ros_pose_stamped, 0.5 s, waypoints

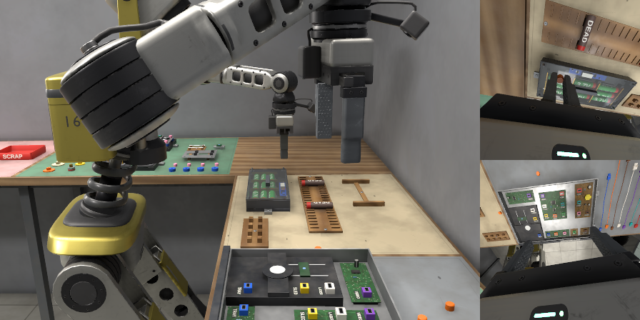R 330 -399 315, 0 0 -100, 0 -100 0, 110. L 387 347 95, -1 0 -100, -12 -99 0, 13. Base. Camera 177 -937 449, 6 96 -27, 100 -7 -3
right_pose: {position: {x: 0.3297, y: -0.3990, z: 0.3152}, orientation: {x: -1.000, y: 0.000, z: 0.000, w: 0.000}}
right_gripper: {position: 0.1100}
left_pose: {position: {x: 0.3870, y: 0.3467, z: 0.0951}, orientation: {x: 0.998, y: -0.062, z: -0.003, w: 0.001}}
left_gripper: {position: 0.0127}
base: {forward: 0.0000, left: 0.0000, turn_left: 0.000}

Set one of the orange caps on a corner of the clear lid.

right_pose: {position: {x: 0.3297, y: -0.3991, z: 0.3152}, orientation: {x: -1.000, y: 0.000, z: 0.000, w: 0.000}}
left_pose: {position: {x: 0.3921, y: 0.3863, z: 0.0819}, orientation: {x: 0.998, y: -0.062, z: -0.002, w: -0.002}}
left_gripper: {position: 0.0002}
base: {forward: 0.0001, left: 0.0000, turn_left: 0.000}
